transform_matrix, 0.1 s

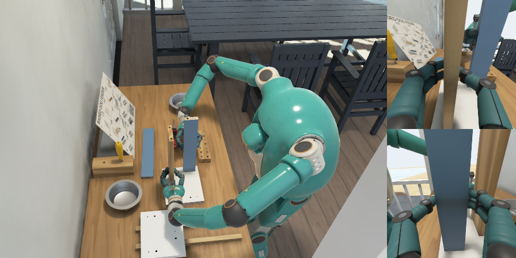R 411 -81 189, -2 100 0, 100 2 1, 53, tips 0 -35 145, 12 35 146, -12 35 146. L 504 18 130, 3 -100 0, -100 -3 0, 14, tips 0 14 146, 12 -17 147, -12 -17 147. Base. Camera 561 966 1283, -11 -72 -68, -99 12 4
right matrix: -0.006 1.000 -0.021 0.411 0.002 0.021 1.000 -0.081 1.000 0.006 -0.003 0.189; gripper: 0.053; thumb: 0.000 -0.035 0.145; index: 0.012 0.035 0.146; middle: -0.012 0.035 0.146
left matrix: 0.005 -1.000 0.025 0.504 -0.003 -0.025 -1.000 0.018 1.000 0.005 -0.003 0.130; gripper: 0.014; thumb: 0.000 0.014 0.146; index: 0.012 -0.017 0.147; middle: -0.012 -0.017 0.147
base: 0.000 0.000 0.000

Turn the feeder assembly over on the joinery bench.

right matrix: -0.004 1.000 -0.019 0.411 0.003 0.019 1.000 -0.081 1.000 0.004 -0.003 0.188; gripper: 0.038; thumb: 0.000 0.005 0.128; index: 0.012 0.002 0.136; middle: -0.012 0.003 0.136
left matrix: 0.005 -1.000 0.026 0.504 -0.003 -0.026 -1.000 0.018 1.000 0.005 -0.003 0.130; gripper: 0.000; thumb: 0.000 -0.021 0.121; index: 0.012 0.014 0.131; middle: -0.012 0.015 0.130
